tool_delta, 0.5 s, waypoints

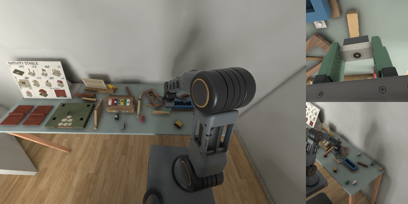R 101 587 408, 0 100 -1, 3 -1 -100, 43. Base. Head 4 52. Camera 690, 0 79 61, 100 0 0

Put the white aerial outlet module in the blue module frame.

R672434501501500504490
